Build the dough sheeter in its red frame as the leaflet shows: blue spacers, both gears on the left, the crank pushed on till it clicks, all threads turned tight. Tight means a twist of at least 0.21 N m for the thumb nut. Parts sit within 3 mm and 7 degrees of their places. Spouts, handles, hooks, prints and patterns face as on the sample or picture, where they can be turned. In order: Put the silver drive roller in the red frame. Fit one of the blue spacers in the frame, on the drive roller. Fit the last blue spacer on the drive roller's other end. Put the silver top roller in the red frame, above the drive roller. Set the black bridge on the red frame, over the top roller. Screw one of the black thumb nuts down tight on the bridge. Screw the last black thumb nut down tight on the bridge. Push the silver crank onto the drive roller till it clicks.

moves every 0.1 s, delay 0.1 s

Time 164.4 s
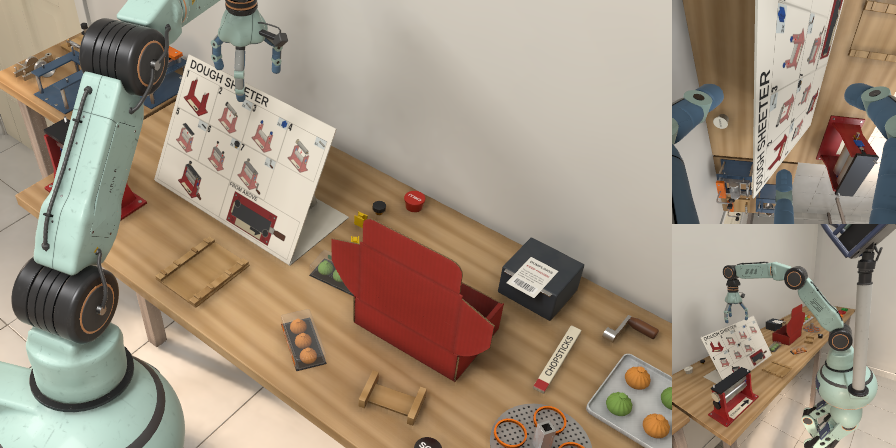C544 R462729597497600503410498457115t500435647i557532647m444533647e422668518

B505474446
B504478455
B503483466
B502489479
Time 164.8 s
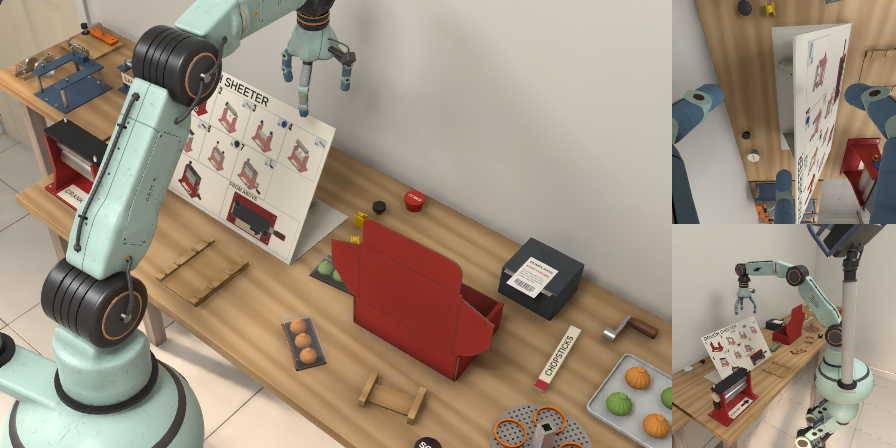C544 R492730584497600503404498472115t500435647i557532647m444533647e442668511

B501496491
hold
hold
hold
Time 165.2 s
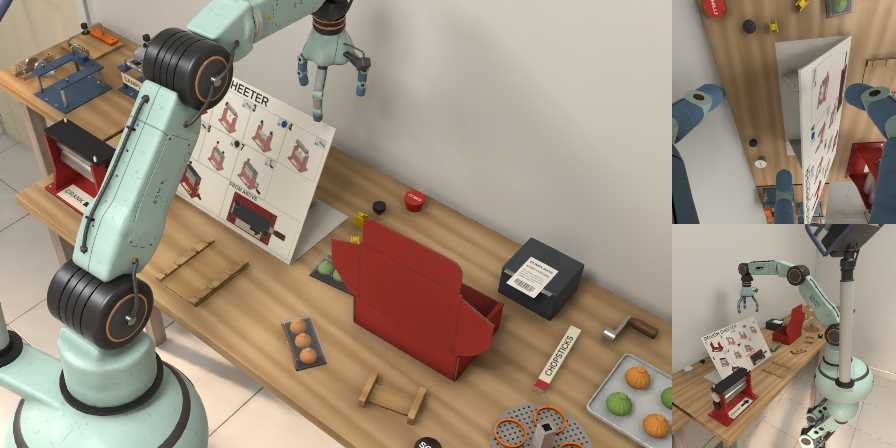C544 R497729581497600503403498475115t500435647i557532647m444533647e446668509

hold
hold
hold
R510509499500498500500t500505500i496498500m504498500
